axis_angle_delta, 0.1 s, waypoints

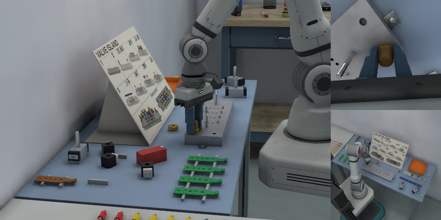R 356 171 46, 0 -1 -100, 31 95 -1, 23. Camera -178 1516 566, 40 -86 -31, -91 -41 -2

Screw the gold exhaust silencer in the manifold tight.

position: 0.0 0.0 0.0; rotation: 0.15 -0.13 -0.98 0.5; gripper: 0.0
